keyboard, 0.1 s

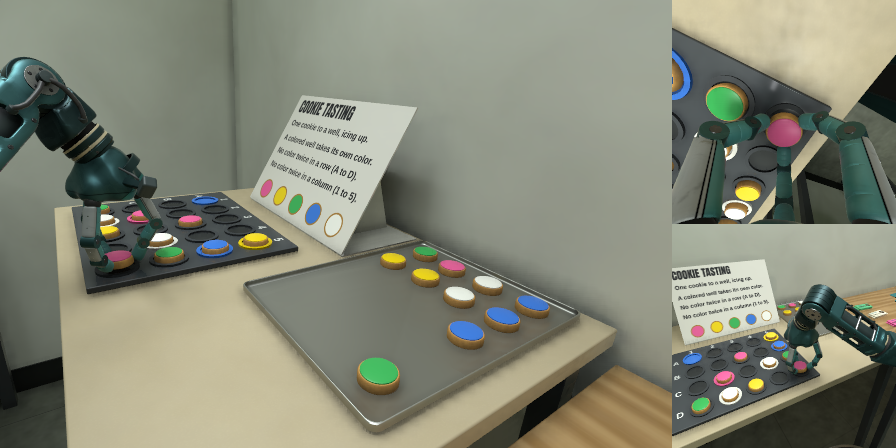R -319 260 552, 0 100 0, -86 0 -51, 40, tips 0 -28 152, 25 14 152, -25 14 152. Base. Camera 296, 2 33 94, 100 -5 0

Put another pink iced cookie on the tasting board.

> f1 x14 thumb 0 -3 1 index 3 2 1 middle -3 2 1
